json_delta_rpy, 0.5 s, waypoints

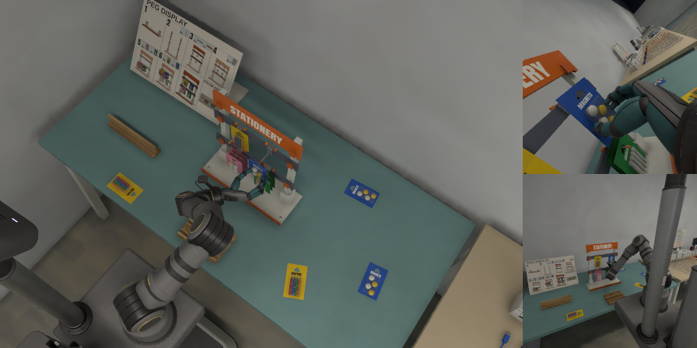R 556 12 1009, 100 0 0, 0 -100 -1, 35, tips 13 15 104, 21 62 105, 5 62 105. Base. Camera -15 -364 2453, 37 23 -90, 59 -80 4

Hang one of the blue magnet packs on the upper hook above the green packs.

{"arm": {"position": {"x": 39.0, "y": 1.2, "z": -5.8}, "rotation": {"roll": -0.5, "pitch": -0.8, "yaw": -0.2}, "grip": 0.25, "thumb": {"thumb_x": 0.8, "thumb_y": 12.2, "thumb_z": -1.6}, "index": {"index_x": -0.7, "index_y": -6.3, "index_z": -1.0}, "middle": {"middle_x": -0.2, "middle_y": -6.6, "middle_z": -1.8}}, "base": {"forward": 0.0, "left": -0.1, "turn_left": 0.0}}
